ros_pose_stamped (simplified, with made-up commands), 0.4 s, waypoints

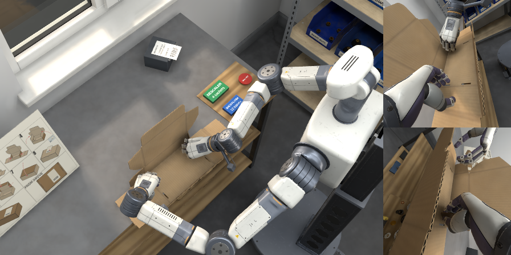R 485 197 820, 47 -29 -83, 54 84 1, 0, tips 15 43 121, 22 54 124, 4 54 123, -12 54 120, -27 53 109. L 497 435 852, 5 -12 -99, -28 95 -13, 40, tips 15 -21 124, 21 -75 125, 4 -76 125, -12 -76 122, -28 -78 110. Base. Camera 8 929 2538, 27 -41 -87, -82 -57 1
right_pose: {position: {x: 0.4845, y: 0.1971, z: 0.8197}, orientation: {x: 0.271, y: 0.917, z: -0.077, w: 0.281}}
right_gripper: {position: 0.0000}
right_thumb: {thumb_x: 0.0150, thumb_y: 0.0426, thumb_z: 0.1214}
right_index: {index_x: 0.0217, index_y: 0.0540, index_z: 0.1242}
right_middle: {middle_x: 0.0040, middle_y: 0.0539, middle_z: 0.1232}
right_ring: {ring_x: -0.0122, ring_y: 0.0539, ring_z: 0.1203}
right_little: {little_x: -0.0270, little_y: 0.0532, little_z: 0.1093}
left_pose: {position: {x: 0.4974, y: 0.4351, z: 0.8521}, orientation: {x: -0.142, y: 0.988, z: -0.063, w: 0.018}}
left_gripper: {position: 0.0397}
left_thumb: {thumb_x: 0.0152, thumb_y: -0.0206, thumb_z: 0.1243}
left_index: {index_x: 0.0211, index_y: -0.0749, index_z: 0.1254}
left_middle: {middle_x: 0.0038, middle_y: -0.0756, middle_z: 0.1251}
left_ring: {ring_x: -0.0124, ring_y: -0.0763, ring_z: 0.1220}
left_little: {little_x: -0.0275, little_y: -0.0780, little_z: 0.1103}
base: {forward: 0.0000, left: 0.0000, turn_left: 0.000}

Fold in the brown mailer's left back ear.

right_pose: {position: {x: 0.4847, y: 0.1949, z: 0.8028}, orientation: {x: 0.268, y: 0.921, z: -0.087, w: 0.270}}
right_thumb: {thumb_x: 0.0198, thumb_y: 0.0730, thumb_z: 0.1042}
right_index: {index_x: 0.0193, index_y: 0.0356, index_z: 0.1152}
right_middle: {middle_x: 0.0045, middle_y: 0.0462, middle_z: 0.1197}
right_ring: {ring_x: -0.0120, ring_y: 0.0523, ring_z: 0.1196}
right_little: {little_x: -0.0272, little_y: 0.0523, little_z: 0.1090}
left_pose: {position: {x: 0.5313, y: 0.4974, z: 0.8482}, orientation: {x: -0.276, y: 0.956, z: -0.096, w: -0.019}}
left_gripper: {position: 0.0421}
left_thumb: {thumb_x: 0.0152, thumb_y: -0.0187, thumb_z: 0.1246}
left_index: {index_x: 0.0212, index_y: -0.0752, index_z: 0.1256}
left_middle: {middle_x: 0.0038, middle_y: -0.0752, middle_z: 0.1251}
left_ring: {ring_x: -0.0124, ring_y: -0.0754, ring_z: 0.1220}
left_little: {little_x: -0.0278, little_y: -0.0772, little_z: 0.1090}
